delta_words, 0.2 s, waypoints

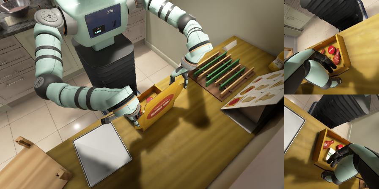R -33 542 250, 29 90 -33, -7 37 93, 22, tips 13 22 104, 17 56 105, 4 57 105. L 161 542 420, 29 90 -33, 91 -37 -19, 22, tips 12 -22 105, 18 -57 106, 4 -57 105. Base. Camera 1445, -2 82 57, 100 3 0

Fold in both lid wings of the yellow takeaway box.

R left 3 up 1 away 6 tipaway 4 cw 15 tipright 6 open 1t500501500i500500500m500499500 L left 7 up 2 away 3 tipnear 5 ccw 15 tipleft 5 open 1t500500500i500500500m500500500 B500500500
